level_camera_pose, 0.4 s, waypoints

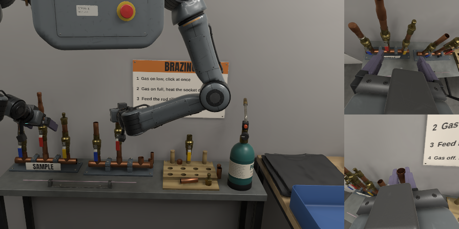R -215 431 1311, -34 18 92, 94 0 34, 20. L -496 466 1211, 14 62 77, 98 0 -18, 94. Base. Camera 1472, 1 32 95, 100 -3 0
R446608578466518592594500534020 L376617553514562577598500482094 B500500500

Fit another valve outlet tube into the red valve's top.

R446610578466518592594500535000
